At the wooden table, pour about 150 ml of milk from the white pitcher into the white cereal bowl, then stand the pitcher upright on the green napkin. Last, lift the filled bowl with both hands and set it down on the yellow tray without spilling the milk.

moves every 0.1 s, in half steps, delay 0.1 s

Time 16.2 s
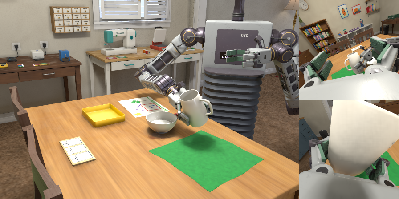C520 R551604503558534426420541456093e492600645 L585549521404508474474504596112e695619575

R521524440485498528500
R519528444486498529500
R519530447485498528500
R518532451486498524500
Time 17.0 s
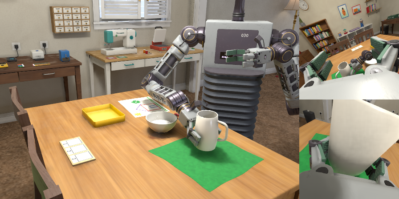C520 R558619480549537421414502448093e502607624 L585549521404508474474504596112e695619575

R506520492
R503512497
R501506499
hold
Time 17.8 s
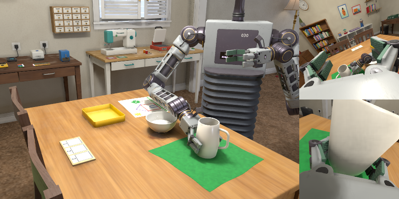C520 R559625478548537421414500448093e505608622 L585549521404508474474504596112e695619576

hold
hold
R501492501
hold
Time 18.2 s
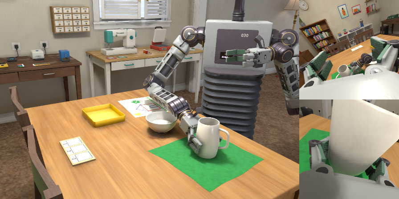C520 R559625478548537421414500448093e505608622 L585549521404508474474504596112e695619576

hold
hold
R500496503
R500500503
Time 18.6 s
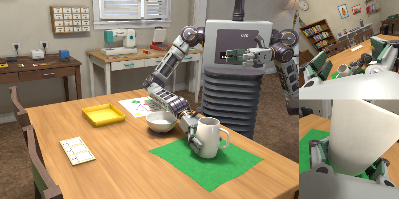C520 R559624478548537421414500448093e505608622 L585549521404508474474504596112e695619575

R501504501
R503506503
R503504503
R500504503
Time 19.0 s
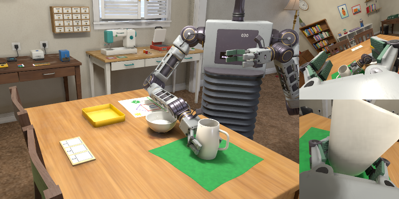C520 R559626478548537421414500448093e505608622 L585549521404508474474504596112e695619576

R500504503
R500508503
R501494501
hold
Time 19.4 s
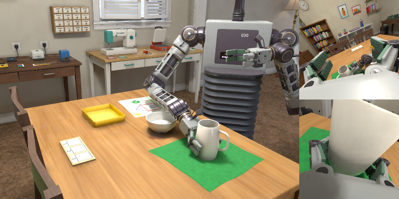C520 R559627478548537420414500448093e505608622 L586549521404508474474504596112e695619576

hold
hold
hold
hold
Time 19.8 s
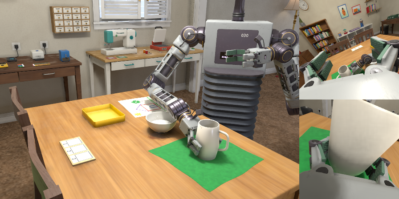C520 R559627478548537421414500448093e505608622 L585549521404508474474504596112e695619575

R501496501500500500519
hold
hold
hold
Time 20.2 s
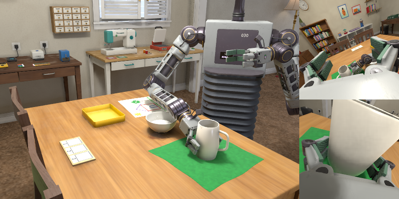C520 R559626478548537420414500448111e505608622 L586549521404508474474504596112e695619575

hold
hold
R500496506 L501498501
R497490514 L499500501502502496500
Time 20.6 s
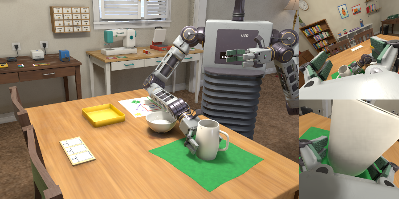C520 R559627478548537421414500448112e505608622 L585549521404508474474504596112e695619576

R488482525 L494504503505506490460
R479472539 L491506502506510486460
R471464551 L489510502509514483460
R464456561 L484512504512518478460
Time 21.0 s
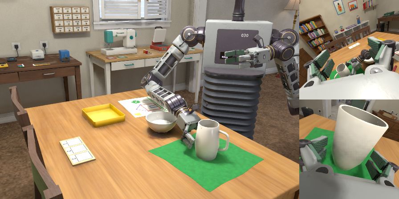C520 R555623484548537420414500449112e501607627 L584551521403516480480502598094e694617571

R456454568503502500460 L483516502512518475460
R448456570510506499460 L483518502512516475478
R438458571516512496460 L480520502514516474500
R425460572523518495460 L477522502514516474500
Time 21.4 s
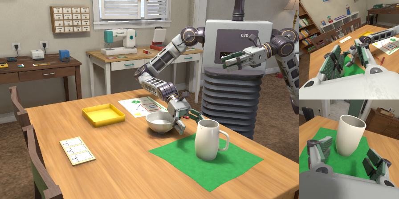C520 R544614499545541421412503452086e491599640 L579555521406535495492495600042e692610560

R419466569526524495460 L473526503514512474500
R414468569528528495500 L470528500514510474500
R417476566526526495500 L470528500515508475500
R427482557523524495500 L473528500514504479500e463480480
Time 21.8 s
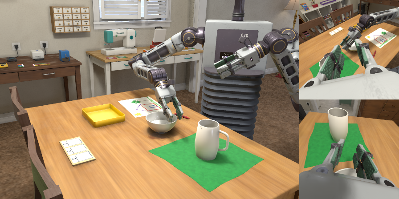C520 R525608514532555423405514471036e482584655 L573562521415552508500484599042e686603550

R433486551521524497500e491464538 L472526502511504482500
R433488554520524498500e517512539 L470526500509502483500
R423490561521528497500e528530545 L466532499512498483500
R414492569523532498500e524518543 L462536500511496482500
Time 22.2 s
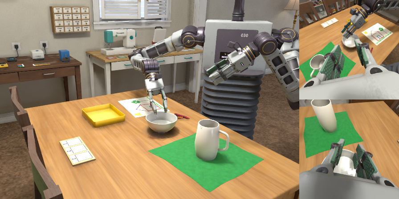C520 R510606526520566428402520491036e480577665 L566569521424563515499475597042e678599546

R406492573524536500500e518506540 L457538501509494483500
R404492575524538500500e517504536 L456540500508490488500
R402494577521540499500e519504532 L455542498506486489500
R401498578521540499500 L455540498505486490500
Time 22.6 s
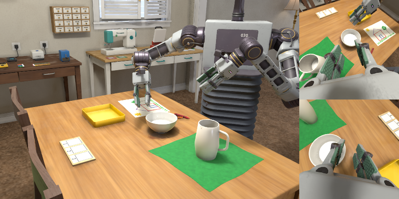C520 R489604541503577437404520520036e486581675 L556578520431570516490469594042e671596544

R399502579521542502500 L455540498502484493500
R401506578520542504500 L455540498500482494500
R401508578517542504500 L456540497499482496500
R399510579515544505500 L455538498497482497500
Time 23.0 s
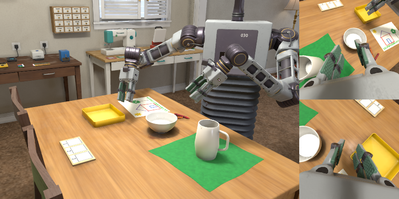C520 R467606557485585450415515550036e491583682 L545588519434574509477468592042e665596545

R401512581514544506500e506492516 L453538497496480498500
R402514580512542508500 L452538498496480498500
R402512580511540509500 L452538498496484498500
R403510578510534507500 L452536498496486501500e464504517
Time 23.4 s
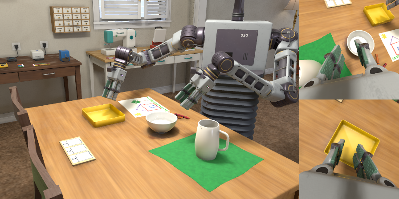C520 R445609574469588465434506575036e494583687 L534597519435576499464471589042e659596548

R412510570508526506500 L458530498496488501500e467504517
R430508559504518504500 L467524500
R450504543503510503500 L477516499499496501500
R469500528 L487508498
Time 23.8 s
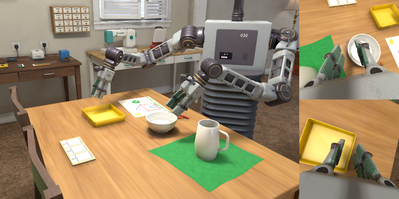C520 R428612587461588475447501585036e495583689 L525604518435576493458472587042e652597550

R485498514 L494502503
hold
hold
hold
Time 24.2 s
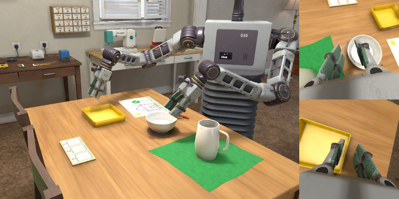C520 R425612589460588476448500585036e496583689 L524605518435576493458472586042e651597551

hold
R503496503
L504494502
L504492502
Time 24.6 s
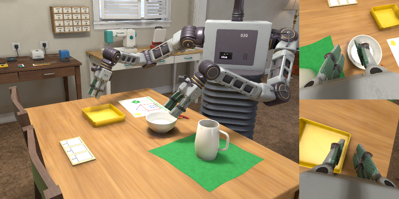C520 R425612589460588476448500585036e496583689 L524605518435576492458472586042e651597551

L504494502
hold
hold
R500504500
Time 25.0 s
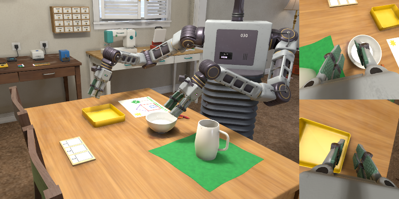C520 R425612589460588476448500585036e496583689 L524605518435576492458472586042e651597551

R500514500
R499526499
R497534497499502501500
R497542497
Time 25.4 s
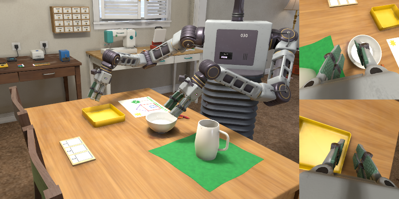C520 R424617589460588476448500585036e496584689 L524605518435576492458472586042e651597551

R499544499
R500538500
R500528500
R501518501
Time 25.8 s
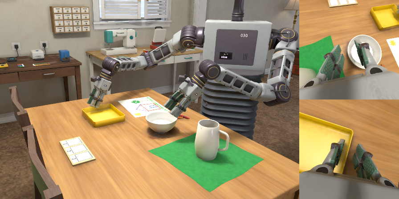C520 R423627588460588476448500586036e497586689 L524605518435576492458472586042e651597551

R501508501
R503502500
hold
hold
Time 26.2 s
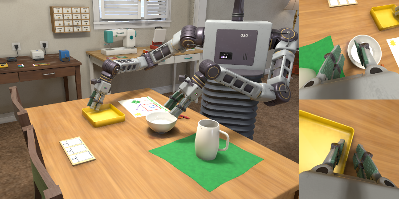C520 R423629588460588475448500586036e498586689 L524605518435576492458472586042e651597551

R501494501500500500464
hold
hold
hold
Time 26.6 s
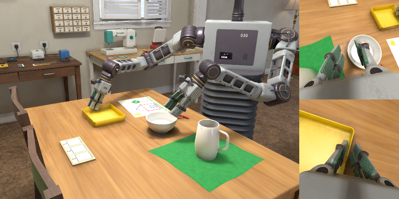C520 R423629588460588476448500586010e498586689 L524605518435576492458472586042e651597551

hold
hold
hold
hold
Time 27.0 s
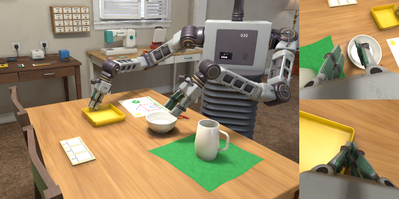C520 R423629588460588476448500586002e498586689 L524605518435576492458472586042e651597551

hold
R504492502
R507488502
R513486502
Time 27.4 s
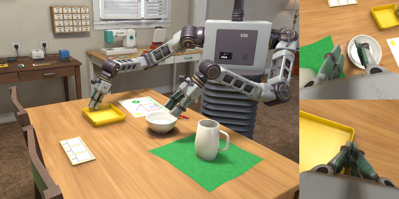C520 R423629588460588476448500586002e498586689 L524605518435576492458472586042e651597551

R524488500
R534490499
R545490499e507496510
R554492499e511498512
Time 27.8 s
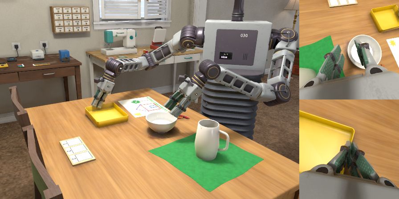C520 R429627587459588476448500586003e499587690 L524605518435576493458472586042e651597551

R560494497
R562496497
R562496500
R561496498
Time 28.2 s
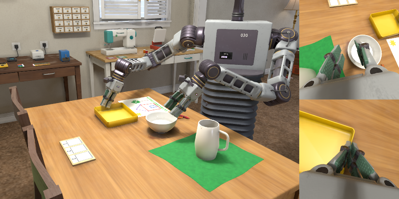C520 R442627587459588476448500586003e503587694 L524605518435576492458472586042e651596551

R562498497
R565498497
R561498498
R557498499
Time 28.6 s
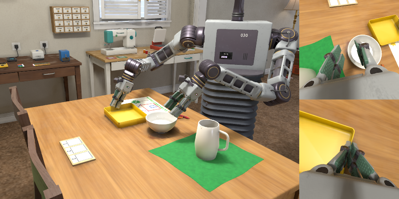C520 R455627586459588476448500586003e507589696 L524605518435576493458472586042e651596551

R548500499
R540504499
R527506500e499496501
R518504499
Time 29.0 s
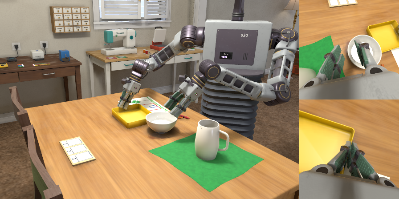C520 R464628586460588475449500586002e510590698 L524605518435576492458472586042e651596551

R511504500
hold
R503500503
R501500501
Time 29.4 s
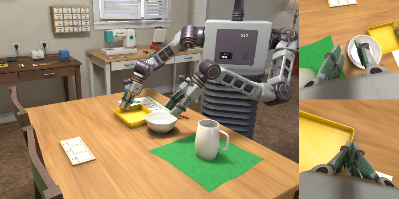C520 R466629586460588475449501586002e510589699 L524605518435576492458472586042e651596551

hold
hold
R501500501501500501530
hold
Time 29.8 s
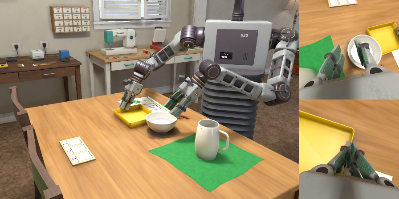C520 R466629586459588475448500586004e510589699 L524605518435576492458472586042e651596551

hold
hold
hold
hold
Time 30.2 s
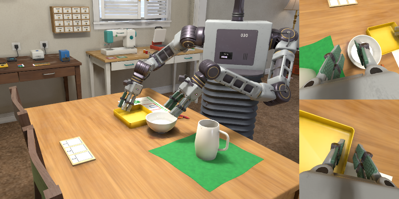C520 R466629586459588476448500586036e509589699 L524605518435576492458472586042e651596551

R503490500
R504476502
R512458495499498499506
R523442484497496497500
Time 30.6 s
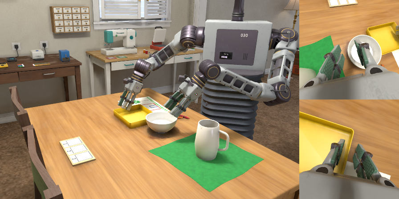C520 R466626586459588476448500586036e509589698 L524605518435576492458472586042e651596551

R535432467497492497500
R552434450497488494500
R566444433497484494500
R577458421495482494500
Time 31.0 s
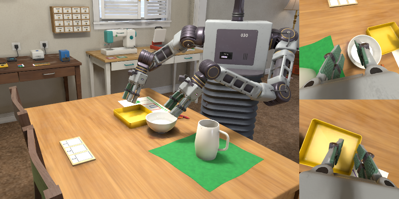C520 R475613577464589471442503582042e503589693 L524605518435576492458472586042e651596551

R580470415493482493500
R580478413493484493500e431468422
R574482421493486495500e435462424
R565484432493488495500e449466430
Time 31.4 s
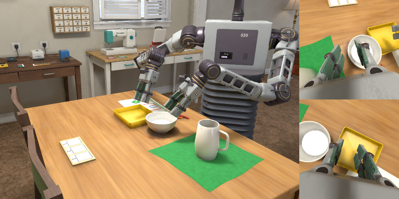C520 R492607559472589464433508574042e489584677 L524605518435576492458472586042e651596551

R553488446496490496500e461472438
R538490462497492497500
R526492476
hold
